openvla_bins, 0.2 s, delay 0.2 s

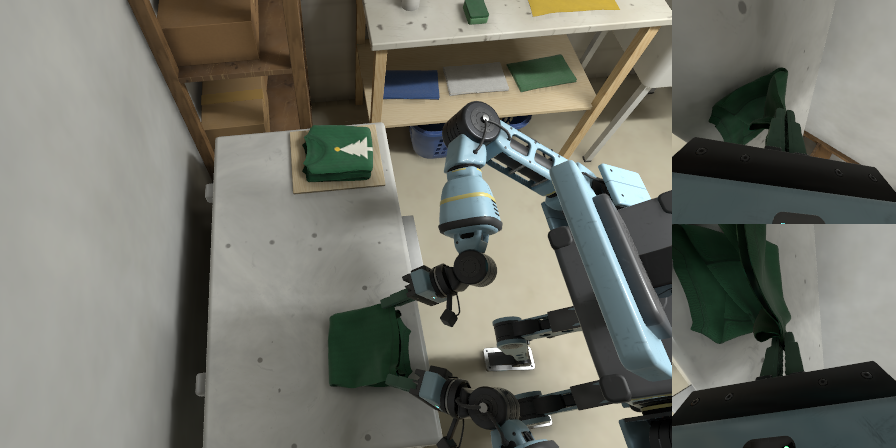R 115 175 1013, -79 41 46, -60 -30 -74, 5. L 118 319 932, -75 1 66, -56 -54 -63, 2. Base. Camera 1940, -3 -48 -88

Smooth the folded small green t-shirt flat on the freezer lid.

131 131 132 122 130 132 16 131 130 133 135 127 123 1 128 128 128
